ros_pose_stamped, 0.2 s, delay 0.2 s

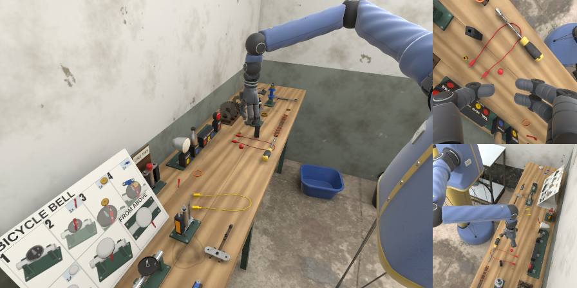R 714 -438 167, 1 1 -100, -71 71 0, 35, tips 0 -29 158, 15 28 160, -15 28 160. Base. Camera 333 610 736, 39 -75 -54, -88 -47 2
pose: {position: {x: 0.7144, y: -0.4377, z: 0.1670}, orientation: {x: -0.383, y: 0.924, z: 0.002, w: 0.006}}
gripper: {position: 0.0346}
thumb: {thumb_x: 0.0000, thumb_y: -0.0293, thumb_z: 0.1584}
index: {index_x: 0.0152, index_y: 0.0277, index_z: 0.1603}
middle: {middle_x: -0.0152, middle_y: 0.0280, middle_z: 0.1597}
base: {forward: 0.0000, left: 0.0000, turn_left: 0.000}

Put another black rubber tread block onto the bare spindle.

pose: {position: {x: 0.7171, y: -0.5401, z: 0.1642}, orientation: {x: -0.293, y: 0.956, z: 0.002, w: 0.004}}
gripper: {position: 0.0348}
thumb: {thumb_x: 0.0000, thumb_y: -0.0287, thumb_z: 0.1585}
index: {index_x: 0.0152, index_y: 0.0278, index_z: 0.1602}
middle: {middle_x: -0.0152, middle_y: 0.0281, middle_z: 0.1596}
base: {forward: 0.0000, left: -0.0001, turn_left: 0.000}
